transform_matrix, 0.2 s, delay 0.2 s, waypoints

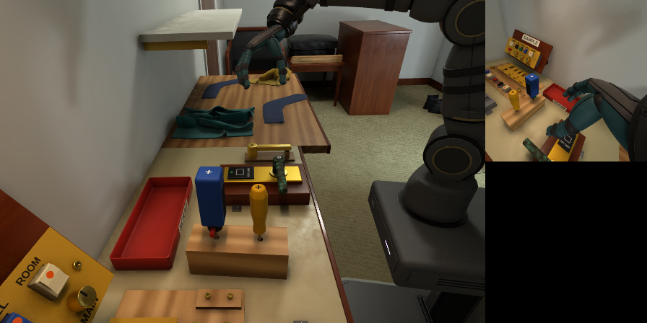R 470 23 317, -17 47 -87, 95 31 -2, 62, tips 13 2 105, 20 76 106, 5 76 105. Base. Camera 413 595 487, 16 -83 -53, -99 -17 -3
matrix: -0.258 0.950 -0.173 0.470 0.827 0.310 0.469 0.023 0.499 -0.023 -0.866 0.317; gripper: 0.062; thumb: 0.013 0.002 0.105; index: 0.020 0.076 0.106; middle: 0.005 0.076 0.105
base: 0.000 0.000 0.000

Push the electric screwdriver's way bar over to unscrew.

matrix: -0.403 0.887 -0.223 0.482 0.840 0.456 0.294 0.063 0.363 -0.069 -0.929 0.315; thumb: 0.013 0.001 0.104; index: 0.020 0.078 0.106
